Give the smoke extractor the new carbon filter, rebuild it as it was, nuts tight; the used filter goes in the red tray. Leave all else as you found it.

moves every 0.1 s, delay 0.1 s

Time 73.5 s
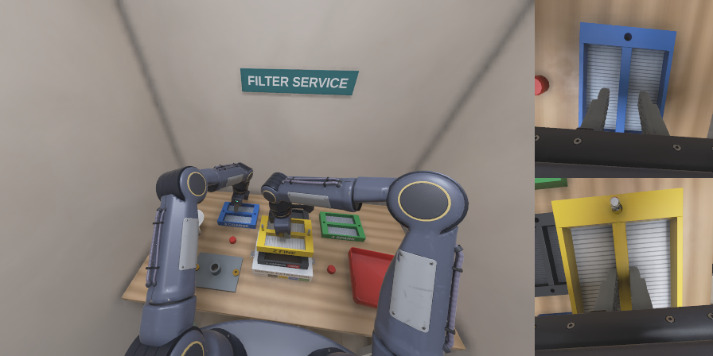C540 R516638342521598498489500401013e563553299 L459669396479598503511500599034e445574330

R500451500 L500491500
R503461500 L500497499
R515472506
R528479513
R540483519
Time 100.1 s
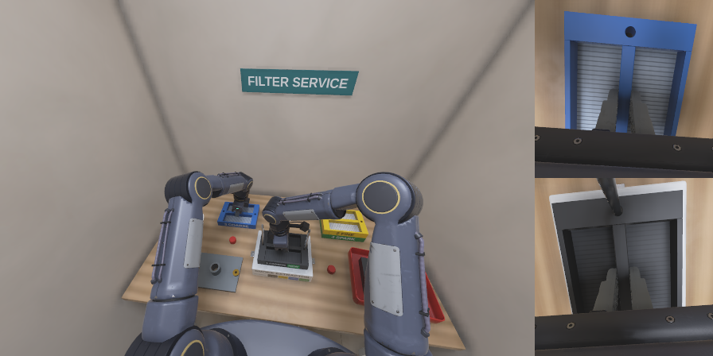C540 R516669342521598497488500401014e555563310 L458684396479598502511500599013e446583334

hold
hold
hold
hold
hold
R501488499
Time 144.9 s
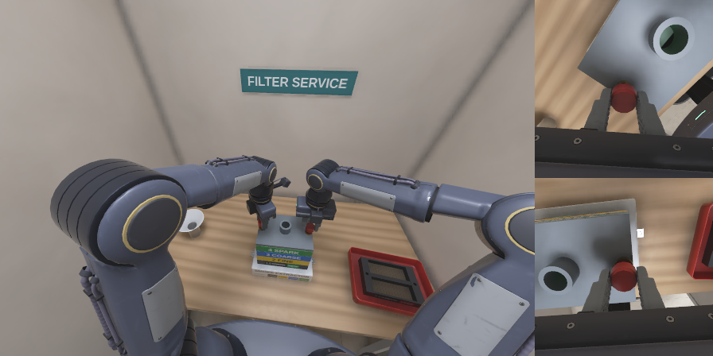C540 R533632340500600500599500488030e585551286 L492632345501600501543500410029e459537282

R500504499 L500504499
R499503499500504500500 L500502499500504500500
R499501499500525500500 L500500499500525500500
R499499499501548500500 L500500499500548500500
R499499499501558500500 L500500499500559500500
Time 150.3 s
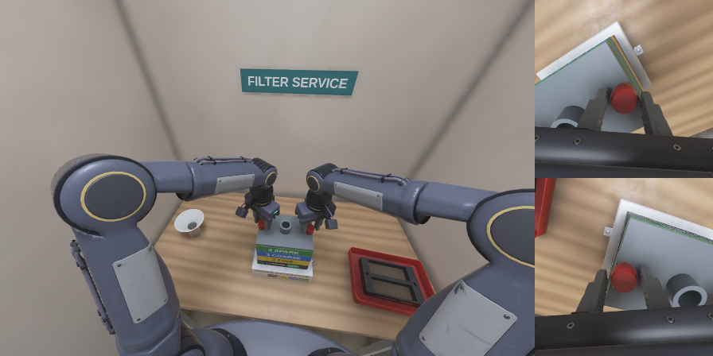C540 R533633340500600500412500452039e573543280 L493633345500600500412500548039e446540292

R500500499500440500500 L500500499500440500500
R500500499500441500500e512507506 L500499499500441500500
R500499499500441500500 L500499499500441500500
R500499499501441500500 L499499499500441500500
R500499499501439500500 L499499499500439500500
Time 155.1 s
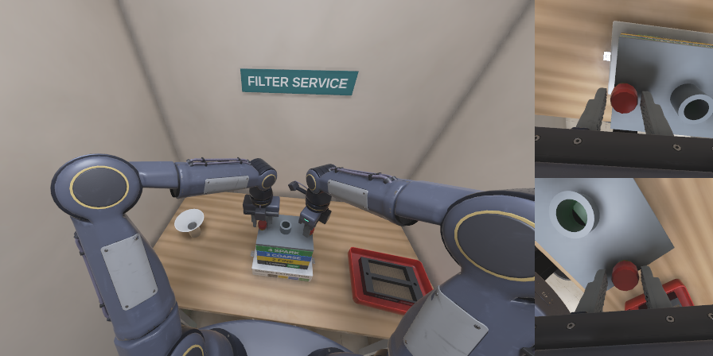C540 R533634340500600500561500579039e560539275 L493634344500600500600500492041e434547301

hold
hold
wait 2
R500500499501475500500 L500499499500475500500
R500500499501450500500 L500499499500450500500
R500499498500440500500 L500499499500440500500
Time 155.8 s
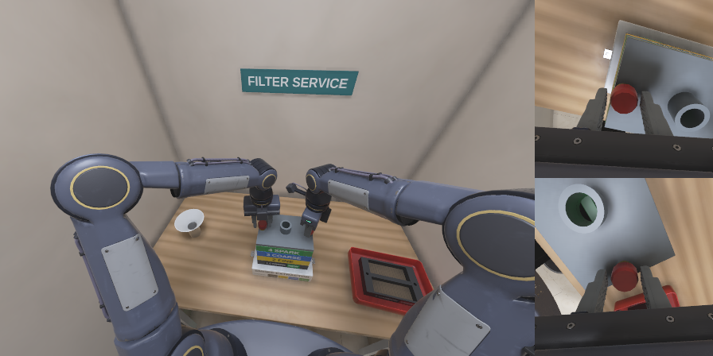C540 R533634340500600501528499596039e562539276 L493634344500600500596500528040e435546300

R500499499500440500500 L500499499500440500500
R500499499500440500500 L500499499500440500500
R500499499500441500500 L500500499500441500500
R500499499500441500500 L500500499500441500500
R500500499500440500500 L500499499500440500500
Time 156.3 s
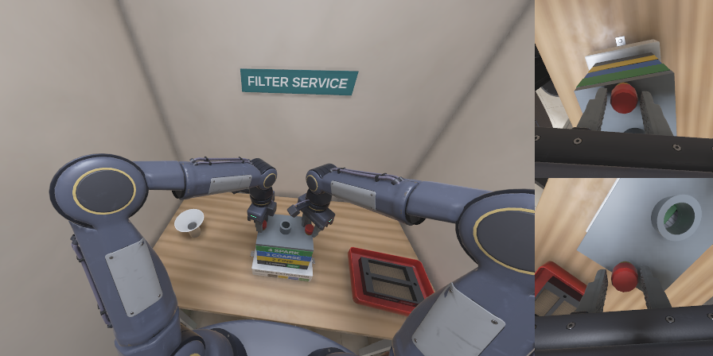C540 R533634340500600500426500568039e567541277 L493634344500600500517500599040e440543296

R500500499500440500500 L500499499500440500500
R500500499500440500500 L500499499500439500500
R500499499500441500500 L499500499500441500500
R500499499500440500500 L499500499500441500500
R500499499501439500500 L500499499500440500500
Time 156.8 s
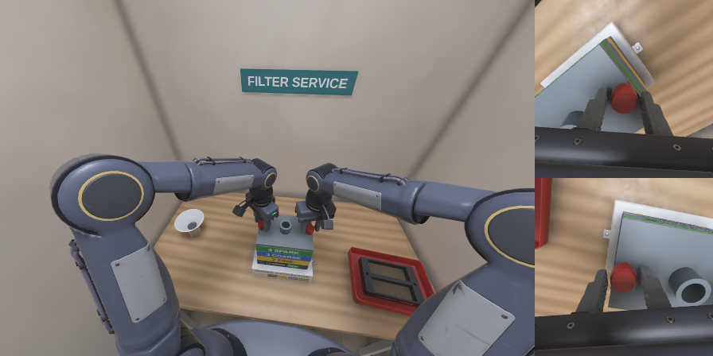C540 R533634340500600500408500462039e572543279 L492634345500600500418500557040e445541293

R500500499501441500500 L500499499500441500500
R500500499500440499500e512507507 L500499499500439500500
R500500499500441499500 L500500499500441500500
R499499499500441500500 L500500499500441500500
R499499499500440500500 L500499499500440500500
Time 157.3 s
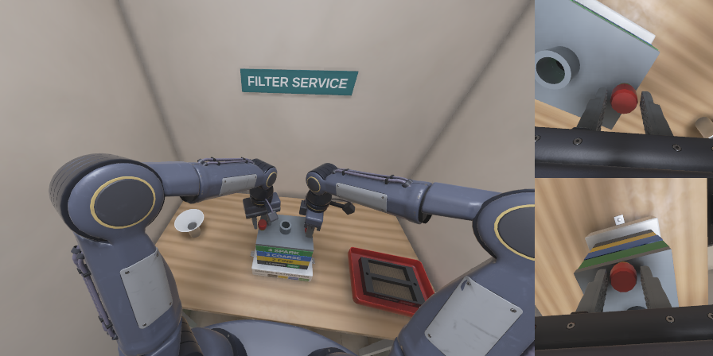C540 R533634340500600500493500400039e578546282 L493634345500600500412500452040e450539289

R500499499500439500500 L500499499500439500500e515497492
R500500499500440500500 L500499499500440500500
R500500499500440500500 L500500499500440500500
R499499499501442500500 L499500499500442500500
R499499499501450500500 L499499499500450500500
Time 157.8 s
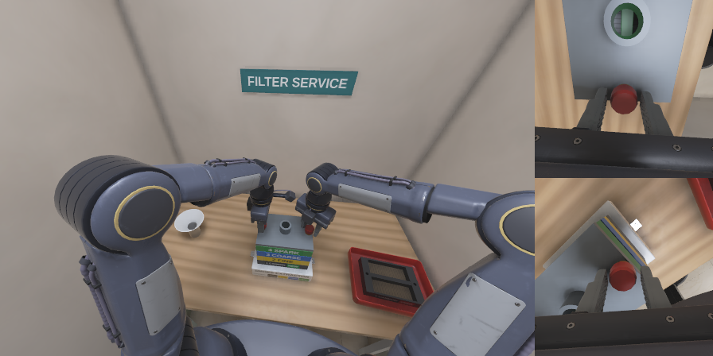C540 R533634340500600500587500450039e583550285 L493634345500600500505500400040e458538285

R500500499500461500485 L500499499501461500484
R500500499500476500500 L500500499501476500500
R500499499500490500500 L499500499500491500500
L499499499500498500500
hold
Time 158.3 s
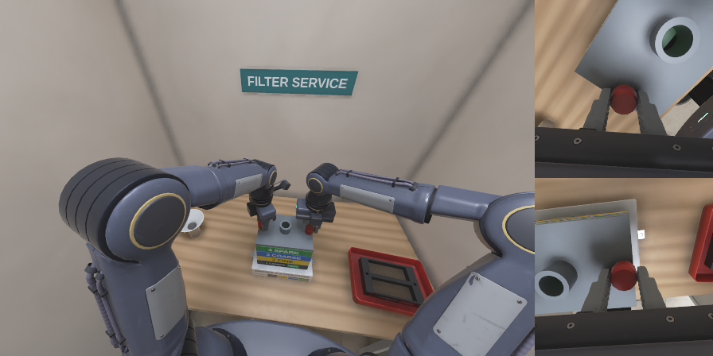C540 R533634340500600500599500488031e585552286 L493634345500600500543500410031e460538283

hold
R500499499500500500492 L499499499500500500492
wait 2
R500499499500525500500 L499499498500525500500
R500499499500550500500 L499499498500550500500
R500499499500559500500 L499499499500559500500
R500499499500560500500 L499499499500559500500
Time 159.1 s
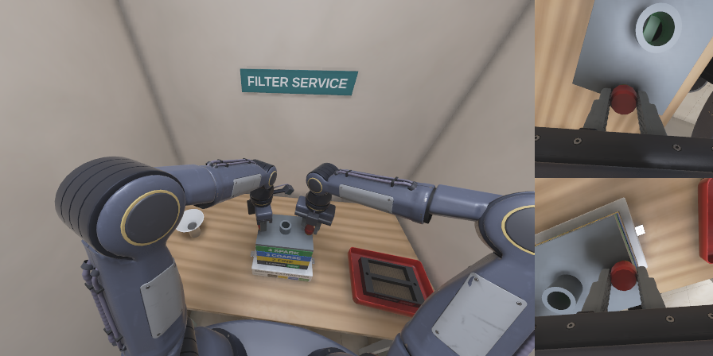C540 R533634340500600500583501444031e582549284 L493634344500600500498500400031e456538286

R500499498500561500500 L499499499500560500500
R500499498500561500500 L499499499500561500500
R500499498500560500500 L499499499500561500500
R501499498500559500500e493496497 L499499500500560500500
R501499498500560500500 L499499500500560500500
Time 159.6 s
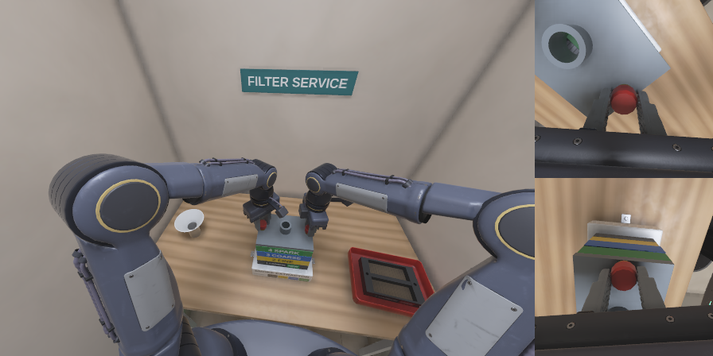C540 R533634340500600500486500401031e577545281 L493634344500600500409500459031e449539289

R501499498500561501500 L499499500500560500500
R500499497500561501500 L500499500500560500500
R500499497500560500500 L500499500500559500500
R500499497499561500500 L500499500500561500500
R500499497499561501500 L500499500500561500500
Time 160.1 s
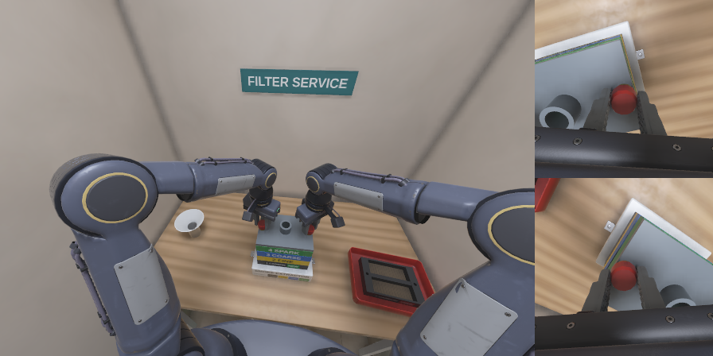C540 R533634340500600501404500471031e571543279 L492634344500600500423500564031e444541293

R500499497499561501500 L501499500500560500500
R500499497500560501500 L501499499500560500500
R499500497500560501500 L501499499500561500500
R499500497500560501500 L501499499500560500500
R499500497500560501500 L501499499500559500500
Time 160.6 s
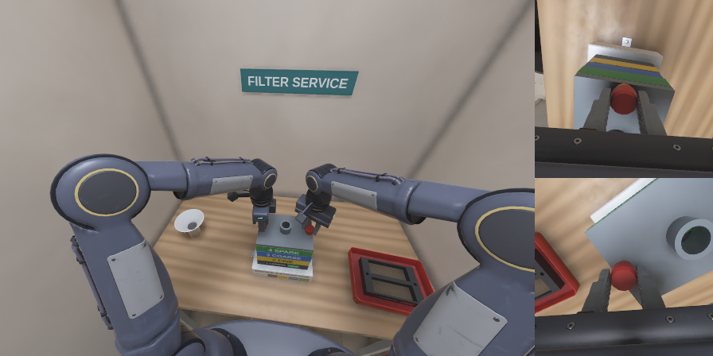C540 R534634340501600500433500574031e566540277 L492634344500600500526500597030e439543297

R499500497500559501500 L501499499500559500500
R499500497500560501500 L501499498500560500500
R499500498501559501500 L501499498500559500500
R499500498501550501500 L500499498500550500500
R499500498501539500510 L500499498499539500510
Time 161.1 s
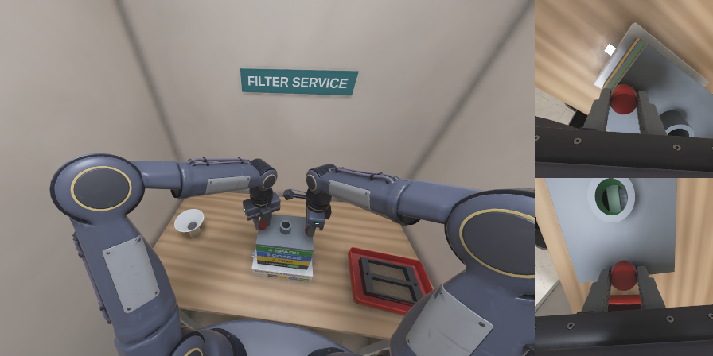C540 R534634340500600500535500594031e560539275 L493634345500600501598500522030e435546300

R499499498501523500508 L500499498499523500509
R499499498501510500500 L500499498500510500500
hold
R500500499500500500500
R500500500
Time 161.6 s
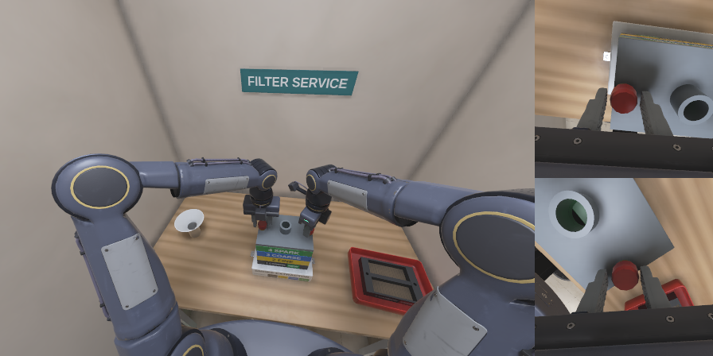C540 R533634340500600500561500579039e559539275 L493634344500600500600500492039e434547301

hold
hold
hold
R500499499500475500500e509502503 L500500499500475500500
R500499499500450500500 L500500499500450500500
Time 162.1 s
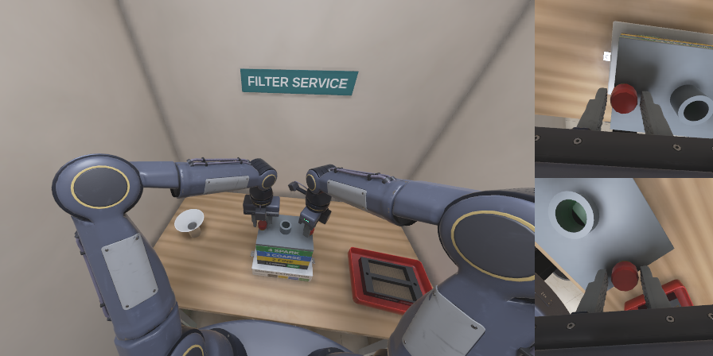C540 R533634340500600500549500587039e560539276 L493634345500600500600500507039e435547301

R501500499500441500500 L500499499500441500500
R500500499500441500500 L500499499500441500500
R500499499500440500500 L500499499500440500500
R500499499500440500500 L500499499500440500500
R500499499501440500500 L500499499500440500500
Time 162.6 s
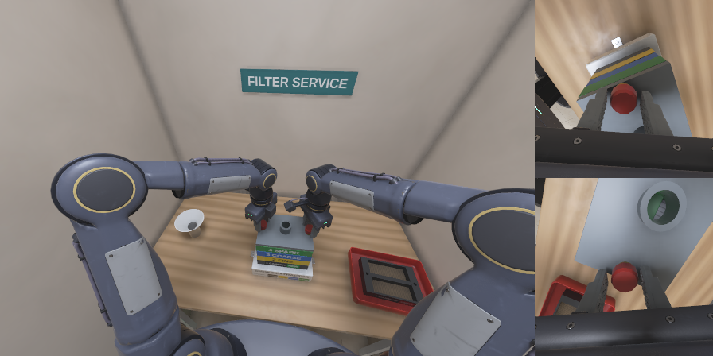C540 R533634340500600500442500582039e566541277 L493634345500600500537500593039e439543297

R500499499500441500500 L500500499500441500500
R500499499500441500500 L500500499500441500500
R500500499500440500500 L499499499500440501500
R500500499500441500500 L499499499500441501500
R500500499500440500500 L500499499500440500500
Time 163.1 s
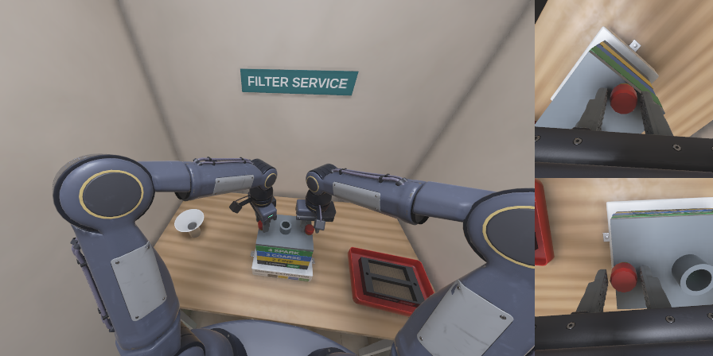C540 R533634340500600500401500483039e571543279 L492634345500600500432500574039e444541294

R500499499500441500500 L500499499500441500500
R500499499500441500500 L500499499500441500500
R499500499500440500500 L500500499501440500500
R500500499501439500500 L500500499500440500500
R500499499501440500500 L500499498500440500500
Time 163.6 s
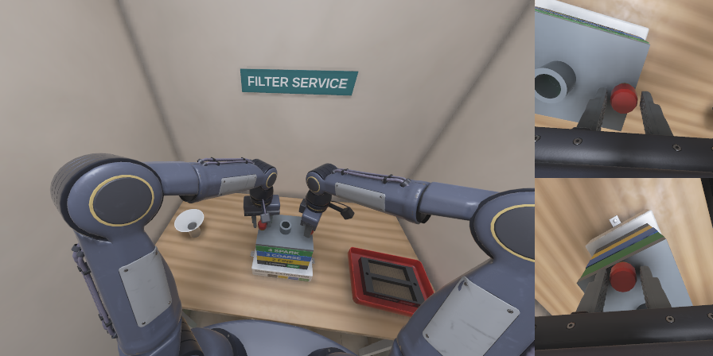C540 R533634340499600500473500404039e576545281 L493634345500600500404500471039e449539290

R500499499500441499500e512508507 L500499499500441500500
R499499499500439499500 L500500499500439500500
R500500499500441500500 L500500499500441500500
R500500499500442500500 L499499499500441500500
R500499499500442500500 L499499499501441500500
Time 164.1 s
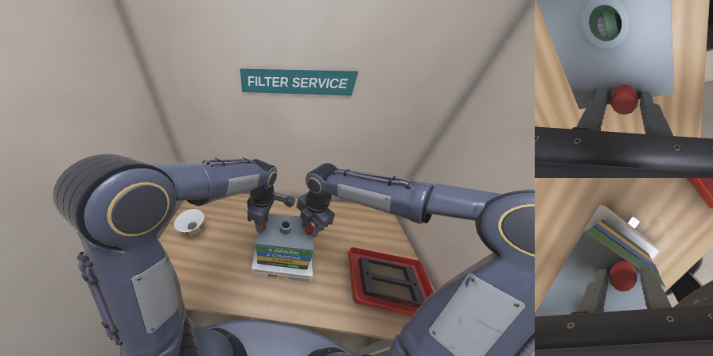C540 R533634340500600500575500433039e582549284 L492634345500600499485500401039e455538286

R499499499500450500500 L500499499501451500500e516499492
R499499499500461500485 L500499499500461500485
R500500499500477500500 L500499499500477500500
R499500499501490500500 L499500499500491500500
L499500499500498500500
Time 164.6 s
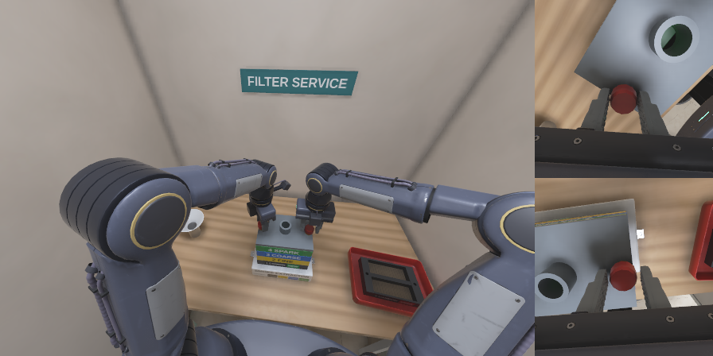C540 R533634340500600500599500487039e585552286 L493634345500600500543500410030e460538283

R499499499500500500500
hold
L499500499500500500493
R500499499500500500493 L499500499500500500504
hold
R500499499500500500504
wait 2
R500499499500525500500 L499500498500525500500
R500499499500550500500 L499500498500550500500
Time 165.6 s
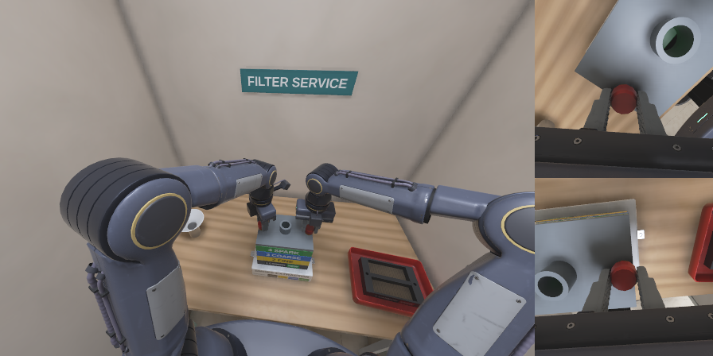C540 R533634340500600500597500474030e584551286 L493634345500600500531500405030e459538284

R500499499500560500500 L499500499500560500500
R500499499500560501500 L499500499500560500500
R500499499500562501500 L499500499500561500500
R501499499500561500500 L499500499500560500500
R501499498500561500500 L499500499500561500500
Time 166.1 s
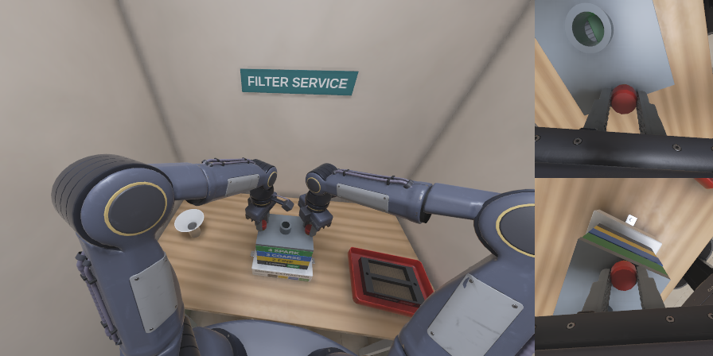C540 R533634340500600500519500402030e578547283 L493634344500600500428500431030e452539288

R501499498500561500500 L499500499500561500500
R501499498500561500500 L499500500500560500500
R501499498500561500500 L499500500500560500500
R501499497500560500500 L500500500500560500500
R501499497500560500500e493497497 L500500500500560500500
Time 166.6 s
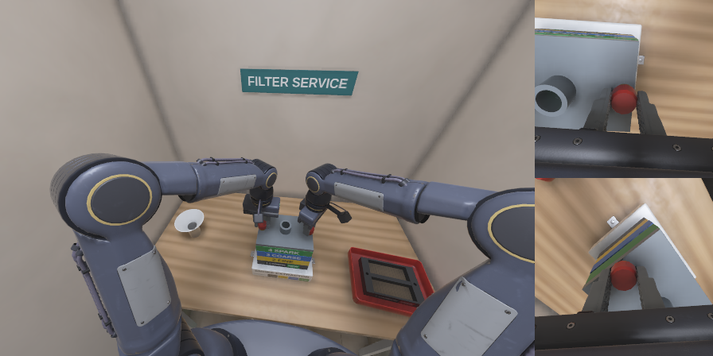C540 R533634340500600501420500441030e573543280 L493634344500600500407500536030e446540292

R500499497499561500500 L500500500500560500500
R500499497499560500500 L500500500500560500500
R500499496499560500500 L500500500500560499500
R500499496499560500500 L501500499500560499500
R499499496500561501500 L501500499500561500500
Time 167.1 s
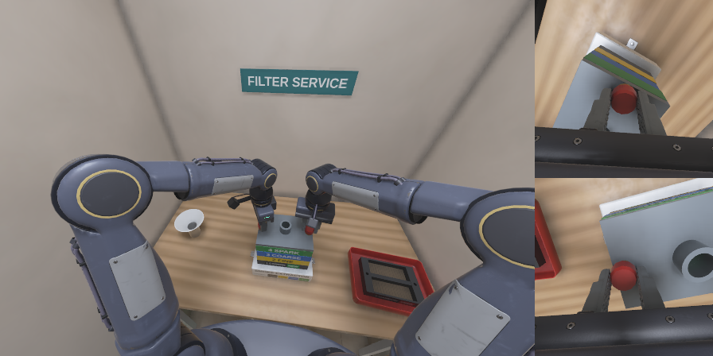C540 R534634340500600501412500547030e568541278 L492634344500600500492500600030e441542295

R499499497500560501500 L501500499500560500500
R499499497500560501500 L501500499500559500500
R498499497500561501500 L501500499500561500500
R498499497500561501500 L501500498499561500500
R498499498500558501500 L501500498499557500500
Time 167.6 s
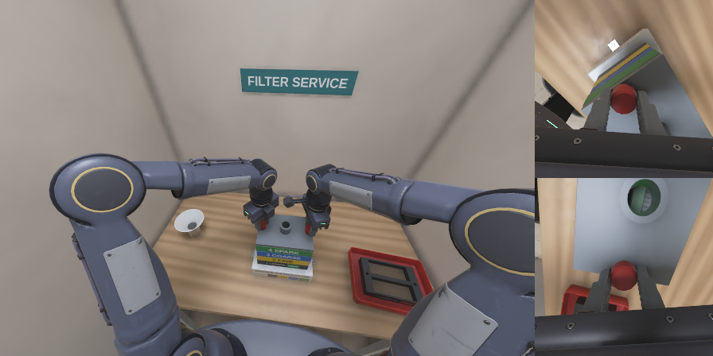C540 R534634340500600500505500600030e562539276 L492634345500600500587500550030e436545299

R498499498500550501500 L500500498500549500500
R498499498500539501510 L500500498500539500510
R498499498500524501509 L500500498499524500509
R499499499500510500500 L500500498499509500500
L500500499500502500500
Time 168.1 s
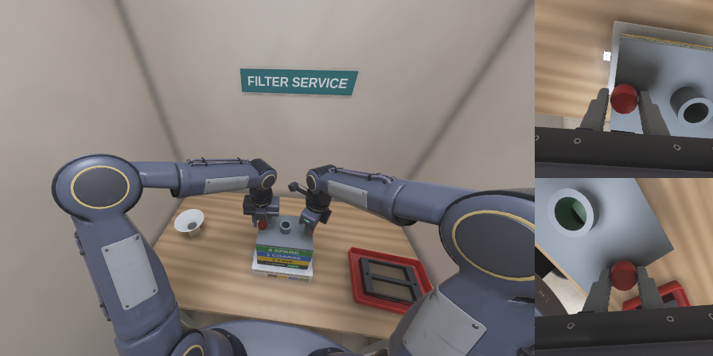C540 R533634340500600500561500579037e559539275 L492634344500600500600500493040e434547301

hold
hold
R500500499
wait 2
R500499499500475500500 L500499499500476500500
R500499499500450500500 L500499499500451500500
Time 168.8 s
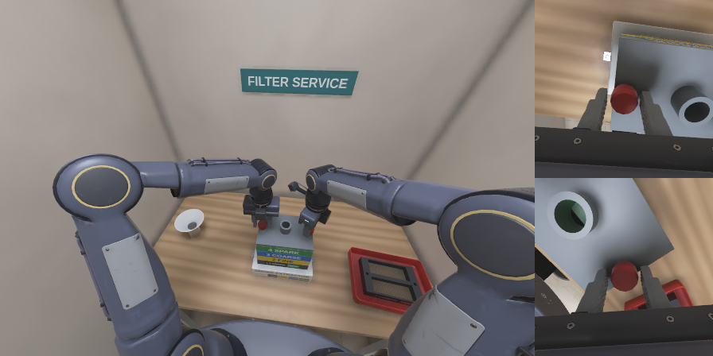C540 R533634340500600500549500587039e560539276 L493634345500600500600500506039e434547301

R500499499501441500500 L500499499500441500500
R500500498500440500500 L500499499500439500500
R500500498500439500500 L500500498500439500500
R500499499500440500500 L500500498500440501500
R500499499500440500500 L500499499500440501500
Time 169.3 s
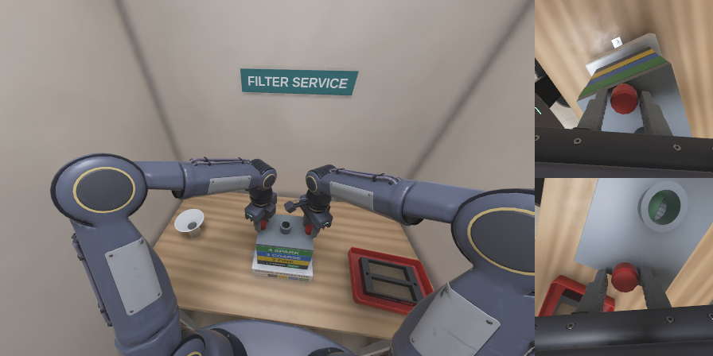C540 R533634340500600500443500582039e566540277 L493635344500600500537500593039e439543297

R500499499500441500500e513505506 L500499500501441500500
R500500499500440500500 L500499499501440500500
R500500499500439500500 L500499499500439500500
R499499499500439500500 L500499499500440500500
R500499499500441500500 L500500499500441500500
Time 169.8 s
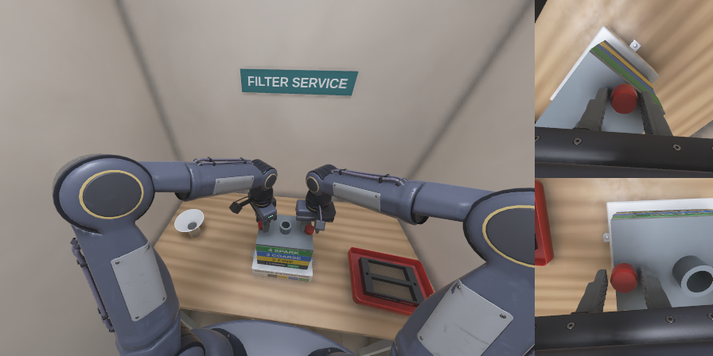C540 R533634340500600500401500484039e572543279 L493634345500600500433500574039e444541294

R500500499500441500500 L500500499500440500500
R500500499500440500500 L500499499500440500500
R499499499500439500500 L500499499500439500500
R500499499501439500500 L500499499500439500500
R500499499501440500500 L500499499500440500500
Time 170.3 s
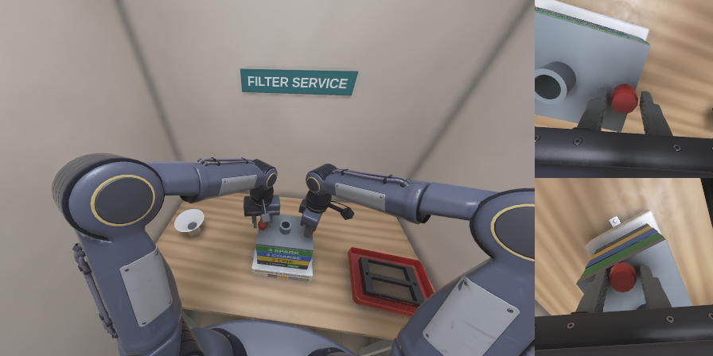C540 R533634340500600500472500404039e577545281 L493634345500600500404500471039e449539290

R500500499500440500500 L499500499500441500500
R499500499500441500500 L499500499500441500500
R499500499500441500500 L500500499501440500500
R500499499501440500500 L500499499501440500500
R500499499501441500500e513510507 L500499499500442500500
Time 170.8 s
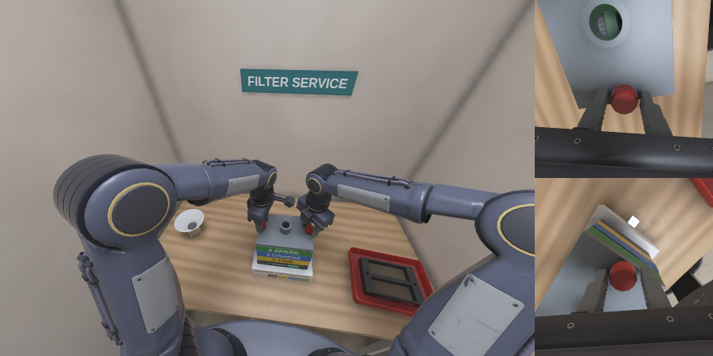C540 R533634340499600500575500433039e582549284 L493635345500600500485500401039e456538286

R500499499500451499500 L500499499500451500500
R500500500500462500480 L499499499500462500480
R499499499500477500500 L499500499500477500500
R499499498500490500500 L500500499500490500500
hold
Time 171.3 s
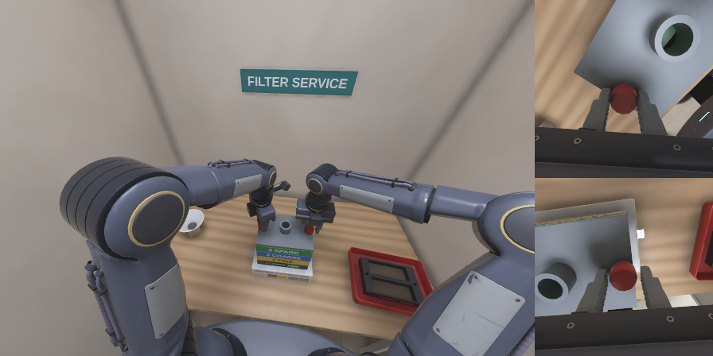C540 R533634340500600500599500487031e586552286 L493635345500600500543500410031e460538284

hold
hold
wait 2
R500500499500525500500 L500500499500525500500
R500500499500549500500 L500500499500549500500
R500500499500559500500 L500500499500560500500
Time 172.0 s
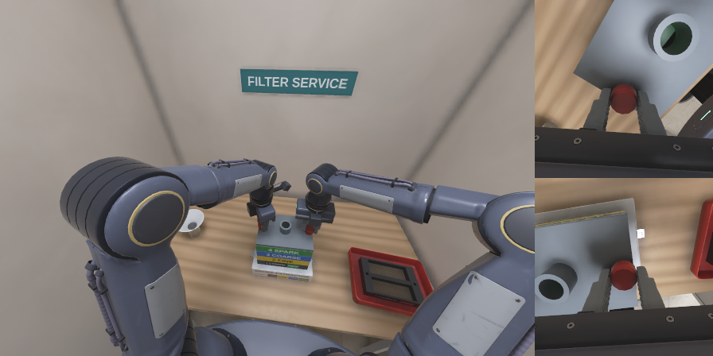C540 R533634340500600500593500463030e584550285 L493635345500600500520500402031e457538286

R500500499500560500500 L500500499500560500500
R500500499500560500500 L500500499500559500500
R501500499500560500500 L500500499500559500500
R501500498500560500500 L500500499500560500500
R501500498500558500500 L500500499500559500500
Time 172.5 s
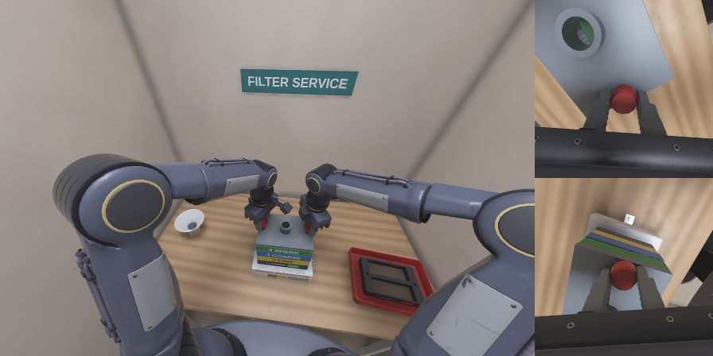C540 R533634340500600500508500400030e578546282 L493635345500600500421500439031e451539290

R501500498500559500500 L500500499500559500500
R501500498500560500500 L500500499500560500500
R501500497500560500500 L500500499500559500500
R501500497500560500500 L500500499500559500500
R500500497500560500500 L500500499500560500500
